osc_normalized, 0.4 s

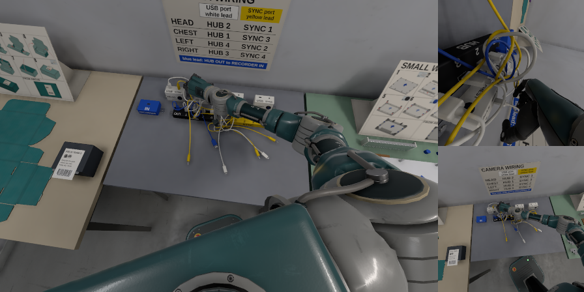R 696 -125 100, 83 -31 -46, 38 92 6, 35, tips 15 13 112, 15 82 112, 6 43 74, -10 40 66, -21 39 59. Base. Head -18 65. Camera 111 -22 741, 39 -13 -91, -31 -95 0

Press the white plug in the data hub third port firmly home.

[-0.023, 0.013, 0.038, 0.000, 0.000, 0.000, 0.17, 0.000, 0.000, 0.000, 0.001, 0.015, 0.011, 0.000, 0.000, 0.000, 0.000, 0.000, 0.000, 0.000, 0.000, 0.000, 0.000, 0.000, 0.000, 0.000, 0.000]
